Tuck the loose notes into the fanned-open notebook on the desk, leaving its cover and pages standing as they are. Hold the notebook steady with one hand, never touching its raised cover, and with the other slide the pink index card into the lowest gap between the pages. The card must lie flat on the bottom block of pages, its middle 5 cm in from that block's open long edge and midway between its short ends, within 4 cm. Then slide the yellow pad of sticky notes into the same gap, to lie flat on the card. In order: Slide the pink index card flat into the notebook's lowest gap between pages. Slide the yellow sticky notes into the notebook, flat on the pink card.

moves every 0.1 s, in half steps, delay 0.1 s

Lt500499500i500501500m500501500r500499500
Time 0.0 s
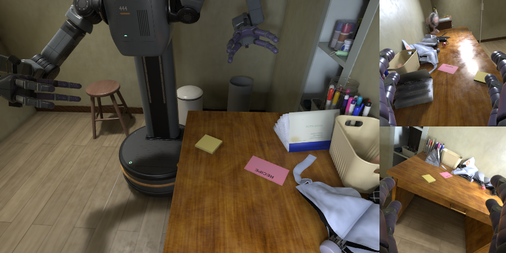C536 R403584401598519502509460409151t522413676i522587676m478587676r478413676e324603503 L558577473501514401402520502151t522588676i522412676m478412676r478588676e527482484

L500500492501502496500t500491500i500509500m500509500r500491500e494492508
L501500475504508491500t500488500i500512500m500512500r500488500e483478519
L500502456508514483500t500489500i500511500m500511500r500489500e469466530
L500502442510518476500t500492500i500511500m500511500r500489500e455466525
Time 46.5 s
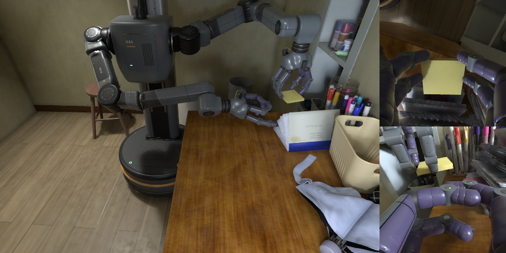C536 R580631457599510513511520403000t522531624i522509652m478587676r478526617e409628473 L602620469501600506597498524042t522531674i522470674m478456675r478546676e572557569

Rm500497501 L504544486502516501500
R499502504m500502498 L500520492500506500500
Rm500506496
Rm500506496 L500500500
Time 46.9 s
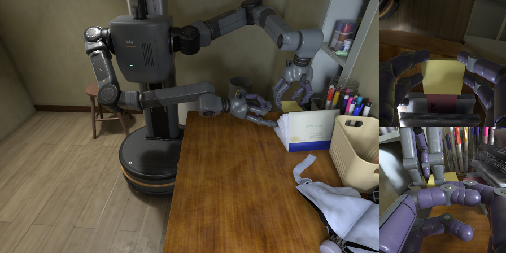C536 R580631457599510513511519403000t522531624i522509652m478586677r478526617e409628473 L604631466499600509599500510042t522531674i522470674m478456675r478546676e575558564

Rm500506496
hold
L500502492
Rm500502499 L502504485
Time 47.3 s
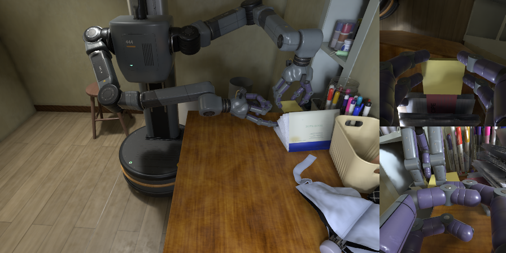C536 R581631458599509514512520403000t522531624i522509652m478589674r478526617e410629473 L604631466499600509599500511042t522531674i522470674m478456675r478546676e575558564

R499504498m500499502 L503508474
Rm500494504 L504510463
Rm500494504 L503512458
Rm500494504 L503512458
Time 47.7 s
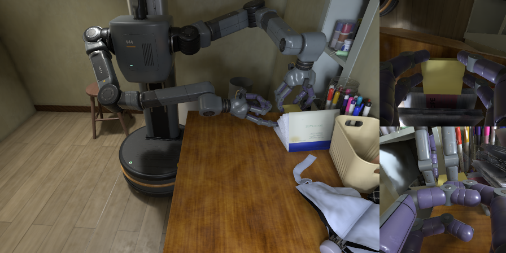C536 R580631457599510513511520403000t522531624i522509652m478587676r478526617e410629473 L604633459499600509599500511042t522531674i522470674m478456675r478546676e577560559

L505512459
Rm500498500 L506512461
Rm500504497 L503510466
Rm500506496 L503506472
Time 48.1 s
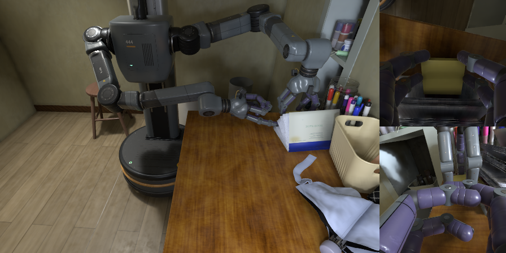C536 R580631457599510513511519403000t522531624i522509652m478585678r478526617e409628473 L605636451499600510599500511042t522531674i522470674m478456675r478546676e580564550

Rm500506496 L501504483
Rm500506496 L501502489
L500502494
Rm500504498
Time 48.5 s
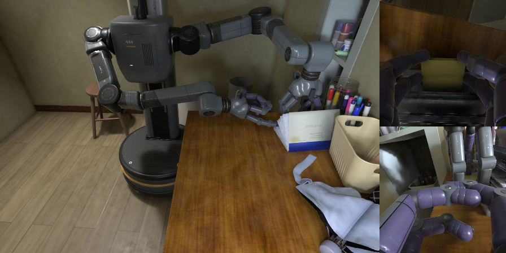C536 R581631458599509514512520403000t522531624i522509652m478589674r478526617e410628473 L606637447499600509599500511042t522531674i522470674m478456675r478546676e582566546

Rm500502500
Rm500497503
Rm500494504 Lm500512499
Rm500494504 Lt500503500i500496500m500508499r500492499
Rm500494503 Lt500513502i500487502m500500501r500499500
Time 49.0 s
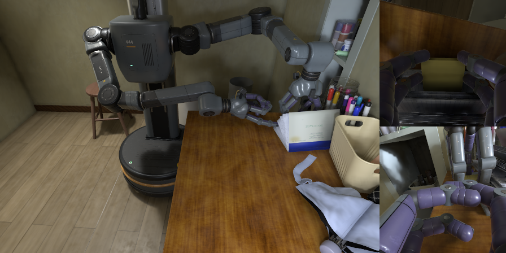C536 R581631457599509514511520403000t522531624i522509652m478588676r478526617e410629473 L606637447499600509599500511042t522531674i522470674m478456675r478546676e582566546

Rm500496502 Lt500520502i500479502m500493500r500506500
Rm500498500 L500500500t500518501i500480501m500491500r500507500
Rm500504497 Li500487500m500491500r500507500
Rm500506496 Lm500495500r500504500
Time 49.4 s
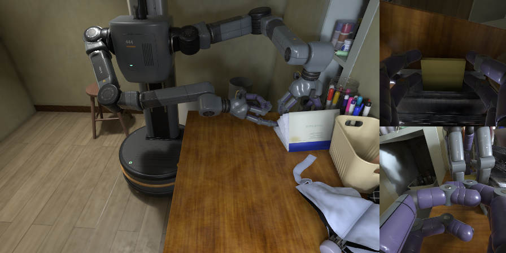C536 R580631457599510513511520403000t522531624i522509652m478585678r478526617e409628473 L606637447499600509599500511077t522549676i522453676m478451676r478550676e582566546

Rm500506496 Lm500499500r500501500
Rm500506496
Rm500504497
Rm500503499
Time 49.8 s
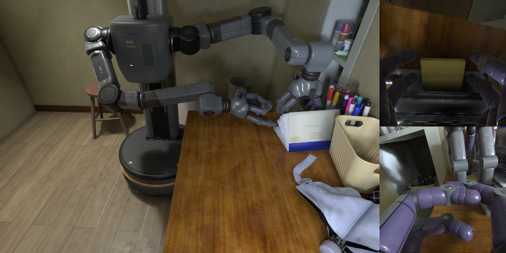C536 R581631458599510514512520403000t522531624i522509652m478589675r478526617e410628473 L606637447499600509599500511086t522553676i522447676m478446676r478553676e582566546

Rm500498502
Rm500494504
Rm500494504
Rm500494504 L500500500
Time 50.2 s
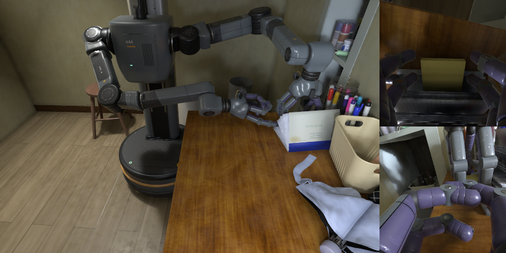C536 R581631457599509514512520403000t522531624i522509652m478588676r478526617e410629473 L606637447499600509599500511086t522553676i522447676m478446676r478553676e582566546

L501496502
Rm500497501 L499490504
Rm500499499 L499486511
Rm500505497 L496486524
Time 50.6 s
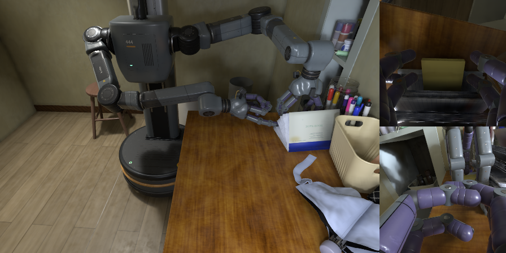C536 R580631457599510513511520403000t522531624i522509652m478585678r478526617e409628473 L606636447499600509599500511086t522553676i522447676m478446676r478553676e581565547

Rm500506496 L495486535
R499502502m500506496 L495488541
Rm500506496 L495494543
Rm500504498 L496496538
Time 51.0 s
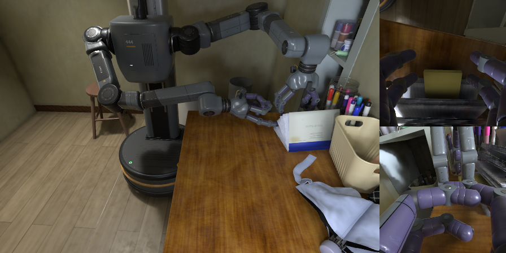C536 R581631458599509514512520403000t522531624i522509652m478589675r478526617e410628473 L605633455499600509599500511086t522553676i522447676m478446676r478553676e579562553

Rm500503500 L497496528
Rm500497503 L497498513
R499504498m500494504
Rm500494504
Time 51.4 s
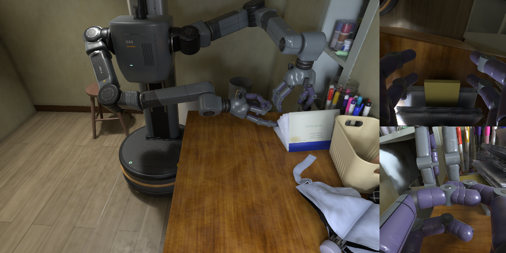C536 R580631458599509514512520403000t522531624i522509652m478588676r478526617e410629473 L604633460499600509599500511086t522553676i522447676m478446676r478553676e577560559

Rm500494503
Rm500496502 Lt500493500i500507500m500507500r500493500
Rm500498500 L500504500t500488500i500512500m500512500r500488500
Rm500505497 L500508500t500488500i500512500m500512500r500488500
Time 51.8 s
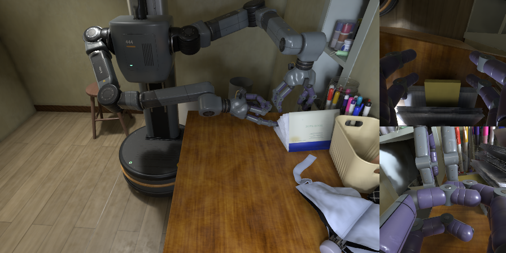C536 R580631457599510513511520403000t522531624i522509652m478585678r478526617e409628473 L604633460499600509599500511081t522550676i522450676m478449676r478551676e577560559

Rm500506496 L500510500t500488500i500512500m500512500r500488500
Rm500506496 L501512502t500488500i500512500m500512500r500488500
Rm500506496 L501512502t500490500i500511500m500512500r500488500
Rm500504497 L498510501t500497499i500505499m500505499r500495499
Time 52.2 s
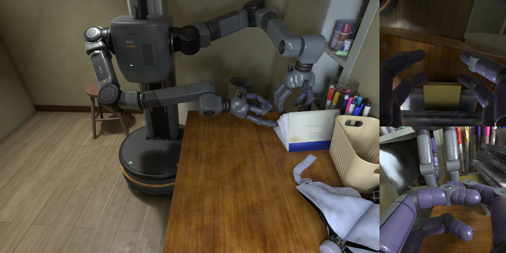C536 R581631458599510514511520403000t522531624i522509652m478588675r478526617e410628473 L604635461499600509599500511050t522534676i522465676m478464676r478536676e577560559

Rm500503499 L498510501t500499500i500501500m500502500r500498500
Rm500501501 L500510500t500499500i500502500m500502500r500498500
Rm500494504 L501512502t500495500i500507499m500507499r500493499
Rm500494504 L499510498t500501500i500500501m500501500r500499500
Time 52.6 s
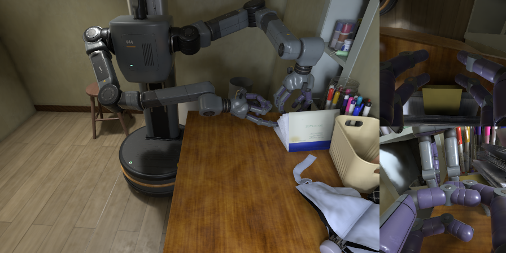C536 R581631458599509514512520403000t522531624i522509652m478589675r478526617e410629473 L604637461499600509599500511043t522531676i522469676m478469676r478531676e577560559

Rm500494504 L501506489t500497499i500504499m500505499r500495499
L503504481t500501501i500499501m500498501r500502501
Rm500497501 L502504477
Rm500502498 L503502474t500501501
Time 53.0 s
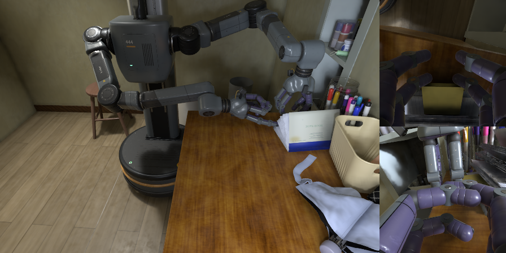C536 R580631457599510513511520403000t522531624i522509652m478586678r478526617e409628473 L604639458499600509599500511038t522529675i522472675m478472675r478527675e578560557

Rm500506496 L503502474i500499500m500499500r500501500
Rm500506496 L503502474
Rm500506496 L502502477
L501502483
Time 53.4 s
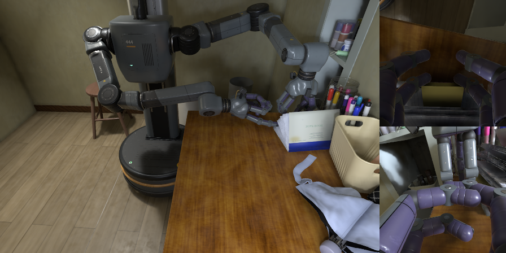C536 R581631458599510514511520403000t522531624i522509652m478588675r478526617e410628473 L605640452499600509599500511040t522530676i522470676m478470676r478529676e580563552

Rm500504498
Rm500502499
Rm500500501
Rm500495504
R498502499t500478533i500515520m500439500r500472544 L499498502t500506500i500494500m500494500r500507500
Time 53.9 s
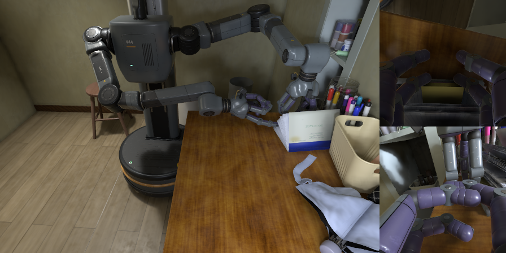C536 R581631458599509514512520403000t522531624i522509652m478589675r478526617e410629473 L605640451499600509599500511040t522530676i522470676m478470676r478529676e581564550

R496498501t500432551i500533524m500440498r500440557 L497492511t500515500i500485500m500485500r500515500
R495490505t500423548i500536519m500455493r500432550 L496482524t500522500i500478500m500478500r500522500
R491480505t500436525i500538507m500509497r500441524e488486487 L495470535t500526500i500473500m500473500r500526500
R478478504t500456504i500533502m500533501r500451506e475490484 L491456540499502498500t500527500i500472500m500472500r500528500e485488544
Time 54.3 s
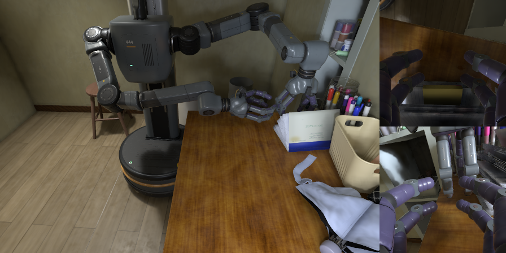C536 R580630458599510514512521403054t522466675i522540675m478532673r478471673e409628473 L605637454499600509599500511073t522547676i522454676m478454676r478546676e580562552

R456480500t500465500i500532501m500540502r500460501e454502486 L489438541497500497500t500524500i500472500m500472500r500528500
R437480499t500467499i500529500m500532501r500464499e438510486 L483424536496500495500t500527499i500473499m500473499r500527499
R422476497t500477499i500522499m500525500r500475499e423510486 L477414529496500495500t500516500i500480499m500480499r500520499
R412474496m500516499e414510489 L471410521496500493500t500509500r500512499
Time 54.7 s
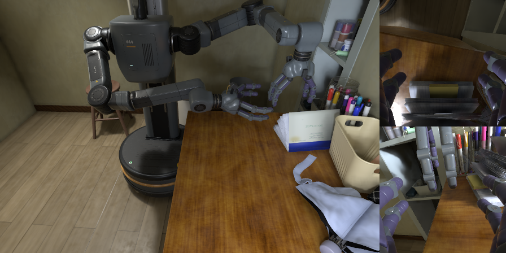C536 R571626458599510513511521403129t522426677i522575677m478572676r478427677e400628469 L603625462502600507599497510132t522576677i522424677m478424677r478576677e576559563

R405472496m500508499e408506491 L468406513495500491500t500506500
R410474496t500497500e413502493 L469414507495500491500
R427480498t500499499e431498497 L476434503496500493500t500502499
R454486498e454494498 L485458500497500497500
